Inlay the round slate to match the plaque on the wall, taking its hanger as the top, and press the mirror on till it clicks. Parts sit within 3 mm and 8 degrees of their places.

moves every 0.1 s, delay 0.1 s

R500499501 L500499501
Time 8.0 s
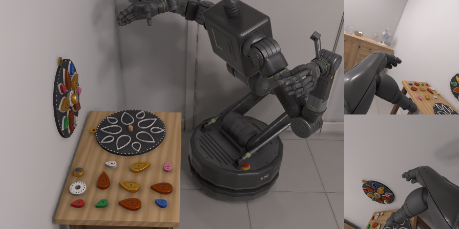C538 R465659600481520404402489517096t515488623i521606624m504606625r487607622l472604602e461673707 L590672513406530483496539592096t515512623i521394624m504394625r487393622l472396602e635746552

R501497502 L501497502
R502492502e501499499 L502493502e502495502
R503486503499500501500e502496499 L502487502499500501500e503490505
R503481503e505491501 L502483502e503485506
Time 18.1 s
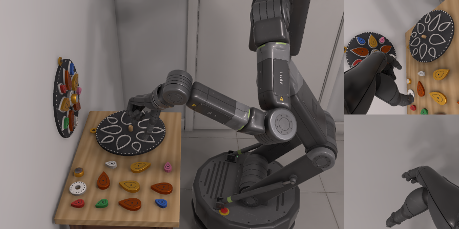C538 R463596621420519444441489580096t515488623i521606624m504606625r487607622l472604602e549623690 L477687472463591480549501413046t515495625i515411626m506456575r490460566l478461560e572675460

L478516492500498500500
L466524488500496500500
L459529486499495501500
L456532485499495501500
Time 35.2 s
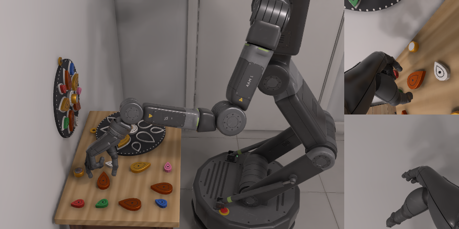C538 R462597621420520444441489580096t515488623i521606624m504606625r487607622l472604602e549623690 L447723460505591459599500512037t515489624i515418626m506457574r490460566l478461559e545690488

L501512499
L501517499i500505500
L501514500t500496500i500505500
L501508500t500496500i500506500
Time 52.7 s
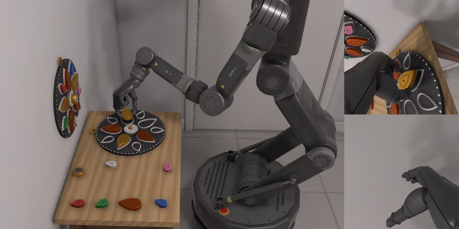C538 R462597621420519444441489580096t515488623i521606624m504606625r487607622l472604602e549623690 L458724539512591461596500530022t515480624i514431625m507455562r490457556l478458551e539695520

hold
hold
L501504500500502500500e500500495
L501509501500503500500e500500491
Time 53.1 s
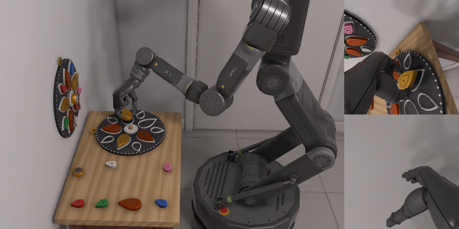C538 R462597621420519444441489580096t515488623i521606624m504606625r487607622l472604602e549623690 L458725538512591461596500529022t515480624i514431625m507455562r490457556l478458551e539695520

L501509500e499499491
L501506499501501500500e498499493
L501502500e499499496
L501500500t500485497
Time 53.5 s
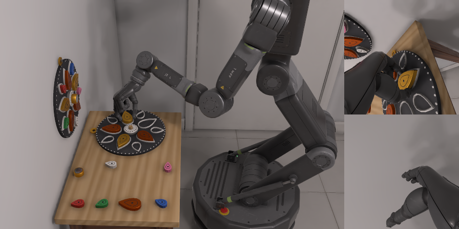C538 R462597621420519444441489580096t515488623i521606624m504606625r487607622l472604602e549623690 L458729538511591461596500526022t515480624i514431625m507455562r490457556l478458551e538695516

hold
hold
Lt500492499i501507499
L501500500t501500500i500500501
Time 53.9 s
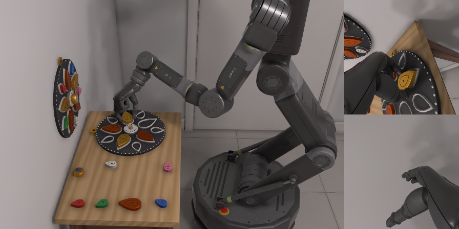C538 R462597621420519444441489580096t515488623i521606624m504606625r487607622l472604602e549623690 L458729538511592461596500526022t515480624i514431625m507455562r490457556l478458551e538695516

Lt500501500i500499500
L501499499t500502500i500499500
L501497499t500502500i500498499
L501493499t500503500i500498500
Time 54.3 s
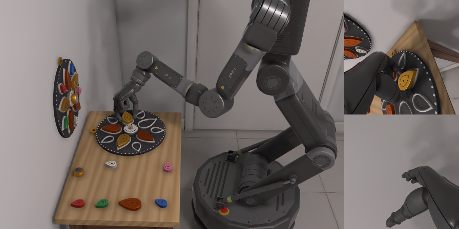C538 R462597621420519444441489580096t515488623i521606624m504606625r487607622l472604602e549623690 L458729538511592461596500526025t515482625i514429626m507455562r490457556l478458551e538695516

L501483500t501507500i501490500m500501504r500502504l501502502
L501475497500499500500t501507500i501490500m500501506l500501503
L502475484501495501500t500504500m500499507r500502507l501502505
L504479468503490501500m500500506r500500504l500501503
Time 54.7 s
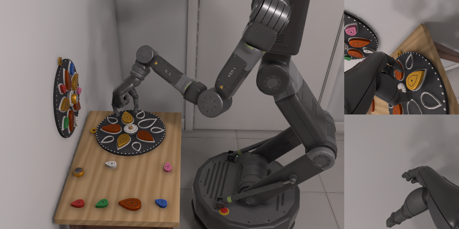C538 R462597621420519444441489580096t515488623i521606624m504606625r487607622l472604602e549623690 L458721537511592462596500528036t515488625i515419626m507456567r490459559l478459553e537694516

L507485450505484502500m500500505r500500504
L509488438507479503500m500501504r500500502l500500502
L510491432507478503500r500500502
L509492432506478504500r500500502e510499473
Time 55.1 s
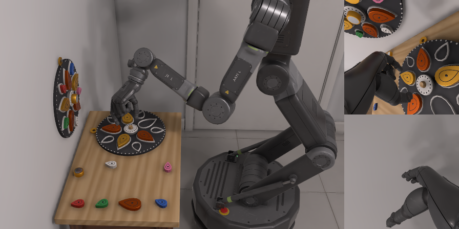C538 R462597621420519444441489580096t515488623i521606624m504606625r487607622l472604602e549623690 L461715515516595473586500552037t515489625i515418626m507456573r490459564l478460557e540694508

L509494433505478505500l500500502e510498475
L510496434505478505500r500501501e511498478
L510498433505478506500r500501501
L510500434504478506500l501501501
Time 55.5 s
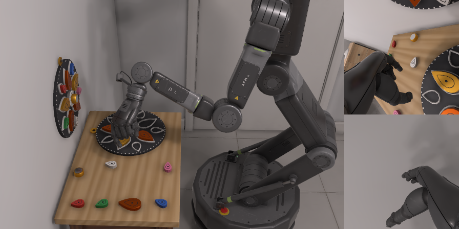C538 R462597621420519444441489580096t515488623i521606624m504606625r487607622l472604602e549623690 L465713486516598487564500577037t515489625i515418626m507456574r490460566l478460559e545694497

L511503434504478507500
L511505434503478507500
L511507434502477507500
L510509438501479507500e501494486
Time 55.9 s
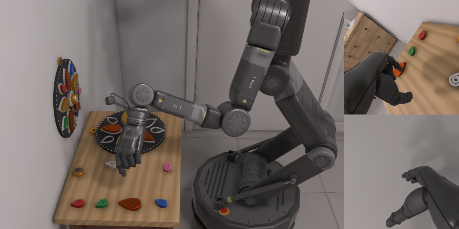C538 R462597621420519444441489580096t515488623i521606624m504606625r487607622l472604602e549623690 L469715457508600498535499594037t515489625i515418626m507456574r490460566l479461560e548693491

L508516450500483506500e501495489
L506520464500488504500
L504514482500493502500
L501504496499498501500
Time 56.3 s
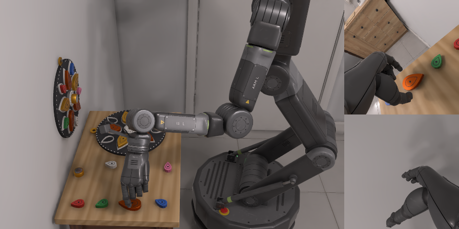C538 R462596620420520444441489580096t515488623i521606624m504606625r487607622l472604602e549623690 L472723437501600501512499599037t515489625i515418626m507456574r490460566l479461560e549691486

hold
hold
hold
hold
L501498502
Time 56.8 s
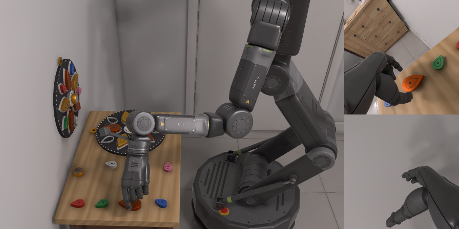C538 R462597621420519444441489580096t515488623i521606624m504606625r487607622l472604602e549623690 L472723437500600500512500599037t515489625i515418626m507456574r490460566l479461560e549691486

hold
hold
hold
L501508501t500495500i500505500
L502517501
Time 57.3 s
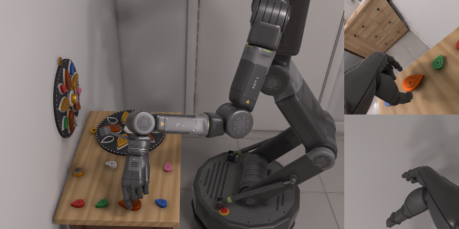C538 R462597621420520444441489580096t515488623i521606624m504606625r487607622l472604602e549623690 L472723437500600500512500599037t515489625i515418626m507456574r490460566l479461560e549691486

L502516501i500505500
L501510501t500496500i500505500
L500505501t500496500i500505500
L500502501t500496500i500505500
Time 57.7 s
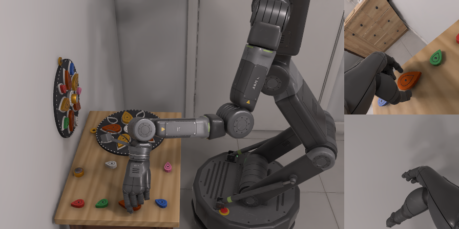C538 R462597621420520444441489580096t515488623i521606624m504606625r487607622l472604602e549623690 L472730437500600500512500599029t515484625i515424626m507456574r490460566l479461560e550692488

Lt500496500i500506500
Lt500496500i500505500
Lt500499500i500502500
L501498501t501494499i501506499r500500499l500500499
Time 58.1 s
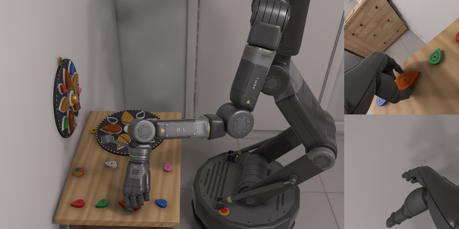C538 R462597621420519444441489580096t515488623i521606624m504606625r487607622l472604602e549623690 L472731437500600500512500599023t515480625i515429626m507456574r490460566l479461560e550692488

L501495501t501488497i501511497m500500497r500500497l500500497
L501491500t501485497i502515496l501500497
L501482500m500500497r500500497
L501475503500502500500t501485497i502515496m500500497r500500497l501499497
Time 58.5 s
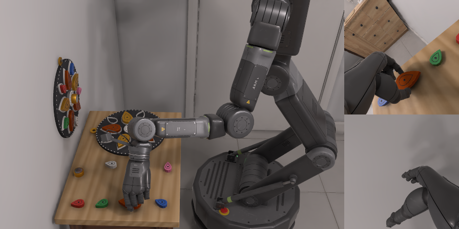C538 R462597621420520444441489580096t515488623i521606624m504606625r487607622l472604602e549623690 L472729437500600500512500599021t515479624i515430625m507456571r490460563l479461557e550692488

L501472515500511500500m500500497
L502472530500521500500m500500497r500500497
L503479546500532500500m500500497r500500497l500500498e529505495
L503487557500541500500e535504493
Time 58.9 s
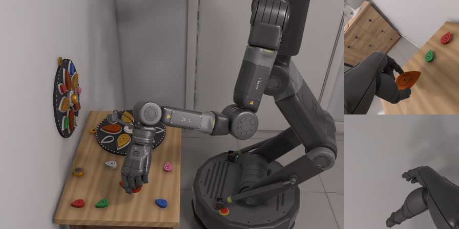C538 R462597621420520444441489580096t515488623i521606624m504606625r487607622l472604602e549623690 L472717446500600500534500594021t515479624i515430625m507456568r490460560l479460554e553692487

L503492561500545500500m500500497r500499497l500500498e533502492
L503493562501545500500e528498490
L502495562501545500500e521495487
L502497563501546500500m500499498r499499499l500499499e515492484
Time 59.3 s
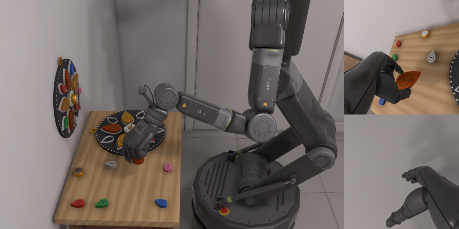C538 R463596621420519444441489580096t515488623i521606624m504606625r487607622l472604602e549623690 L473714472500600499585500553021t515479624i515430625m507456564r490459557l479460552e567693483

L503500563501546500500
L503501563501546500500
L502503562501545500500r500498499l500499499
L502505563501545500500
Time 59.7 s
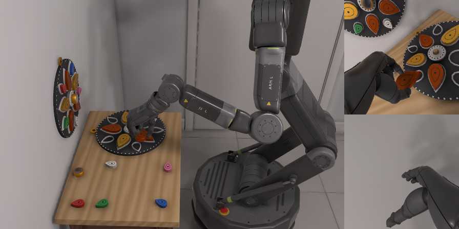C538 R463596621420519444441489580096t515488623i521606624m504606625r487607622l472604602e549623690 L475714499500600499599500488021t515479624i515430625m507455563r490459557l478459551e570689476

L502510562501545500500
L502514560501544500500e470495499
L501518549501536500500e473500507
L500520535501525500500
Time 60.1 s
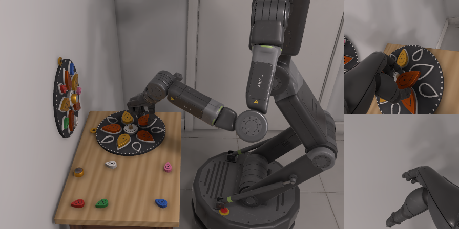C538 R462597621420520444441489580096t515488623i521606624m504606625r487607622l472604602e549623690 L475719525500600499571499429021t515479624i515430625m507455563r490457556l478458551e560685473

L500513518501513500500
L501504506
L501499500501501501500
L501499500
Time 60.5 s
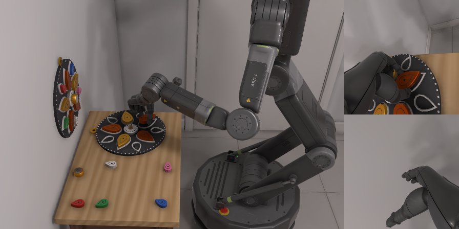C538 R462597621420519444441489580096t515488623i521606624m504606625r487607622l472604602e549623690 L476724532500600500558500418021t515479624i515430625m507455563r490457556l478458551e554686475

L500499500
L500500500
L500504500500501500500
L500508500
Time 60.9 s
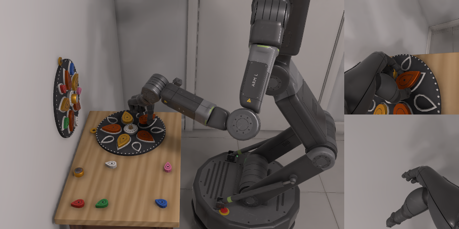C538 R462597621420519444441489580096t515488623i521606624m504606625r487607622l472604602e549623690 L475725532500600500557501418021t515479624i515430625m507455563r490457556l478458551e555686475

L500508500500501500500
L500506500
L500503500
hold
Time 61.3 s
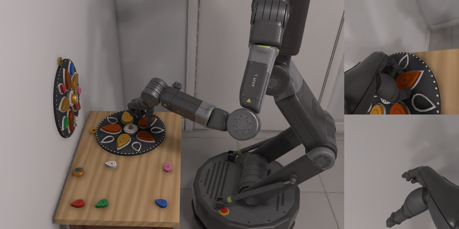C538 R462597621420519444441489580096t515488623i521606624m504606625r487607622l472604602e549623690 L475728532500600500556501417021t515479624i515430625m507455563r490457556l478458551e555686476

hold
L501500501t501488498i501511498
Lt500496499i500504499
Lt500501500i500499500
L501499500t500501500i500499500
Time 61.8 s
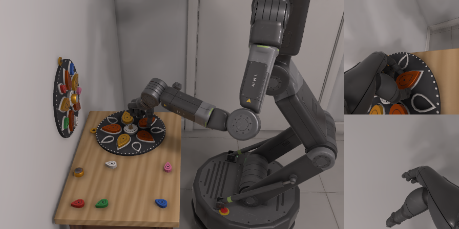C538 R462597621420519444441489580096t515488623i521606624m504606625r487607622l472604602e549623690 L475728532500600500556501417022t515480624i515430625m507455563r490457556l478458551e555687476

L501497500t500502500i500498500
L500493500t500502500i500498500
L500483500t500504500i500496500
L501475498499501500500t500502500i500496500m500501502r500501502l500501501
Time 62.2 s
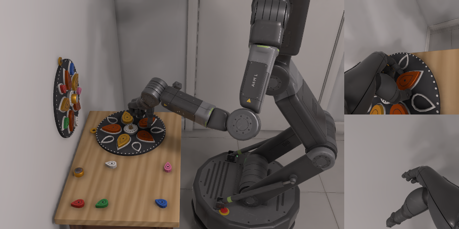C538 R462597621420519444441489580096t515488623i521606624m504606625r487607622l472604602e549623690 L475727532500600500556500417026t515482624i515428625m507455563r490457556l478458551e555686475

L504475487499504501500m500501506r500502504l500501503
L507481472498509503500i500498500m500501508r500501503l501502506
L511486455497514505500m500501507r500501506l500500504e515477470
L513489444497517507500m499500505r500501505l500500502e522474468
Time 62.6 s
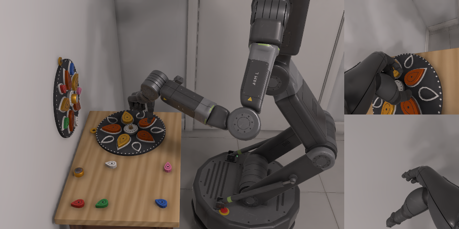C538 R462597621420519444441489580096t515488623i521606624m504606625r487607622l472604602e549623690 L476718526497600498551500414029t515484624i515424625m507457568r490459559l478460554e555681469

L514492440497519507500m499500503r500500504l500500502e524474470
L514494440497519507500m500499502r500500502e523477477
L514495439498519508500r500500502e522482483
L514497439498519508500m500500501l500500502
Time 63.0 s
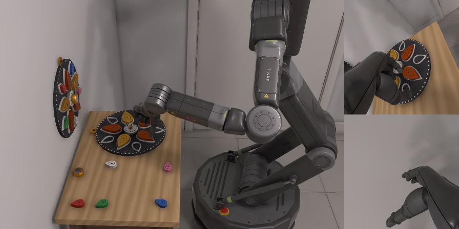C538 R463596620420519444441489580096t515488623i521606624m504606625r487607622l472604602e549623690 L482714500486599496526500403029t515484624i515423625m506457573r490459564l478460557e565670457

L514500440498519507500
L513502439499519508500r500500501
L514504439500519508500l501501501
L514506439500519507500
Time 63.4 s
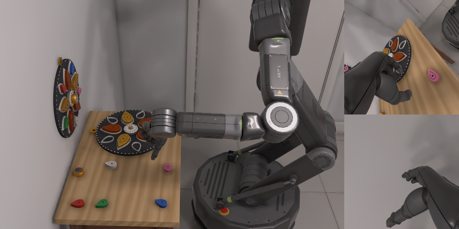C538 R463596621420519444441489580096t515488623i521606624m504606625r487607622l472604602e549623690 L487714473473596501497501400029t515484624i515423625m506457574r490460566l478460559e572665452

L513509439501519507500
L512512441501518507500
L510518452501514506500
L508521465500511504500
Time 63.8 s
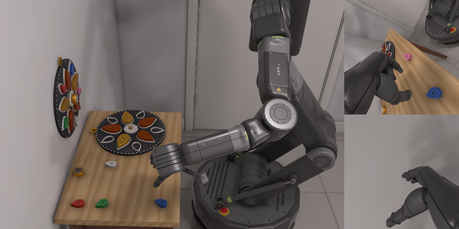C538 R463596621420519444441489580096t515488623i521606624m504606625r487607622l472604602e549623690 L492717447463592513470501405029t515484624i515423625m506457574r490460566l479461560e567661450

L505515482
hold
hold
L501499501
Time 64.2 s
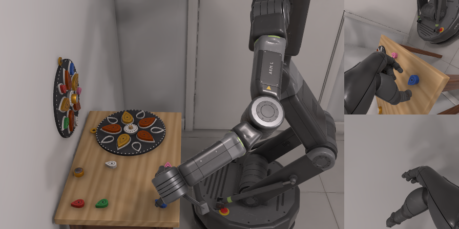C538 R462596621420520444441489580096t515488623i521606624m504606625r487607622l472604602e549623691 L494723438461590517460500408029t515484624i515423625m506457574r490460566l479461560e560660450

L501501501t500497500i500503500
L501508501500501500500t500495500i500505500
L501516501t500495500
L501516501t500495500i500505500
